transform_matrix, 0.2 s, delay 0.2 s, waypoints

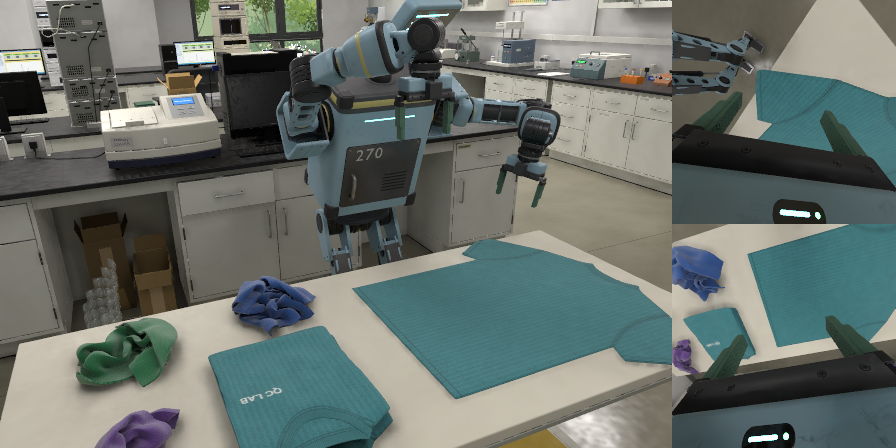R 552 -130 1256, 0 0 -100, -1 100 0, 110. L 352 337 963, -10 -14 -98, 91 40 -15, 110. Base. Camera 1585 -770 1516, -86 35 -37, 38 92 -3
right matrix: -1.000 -0.007 0.001 0.552 -0.007 1.000 0.004 -0.130 -0.001 0.004 -1.000 1.256; gripper: 0.110
left matrix: -0.412 0.906 -0.098 0.352 0.907 0.397 -0.143 0.337 -0.091 -0.148 -0.985 0.963; gripper: 0.110
base: 0.000 0.000 0.000

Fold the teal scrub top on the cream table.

right matrix: -1.000 0.000 0.000 0.552 0.000 1.000 0.000 -0.130 0.000 0.000 -1.000 1.255
left matrix: -0.183 0.981 -0.059 0.350 0.981 0.179 -0.070 0.294 -0.058 -0.071 -0.996 0.958
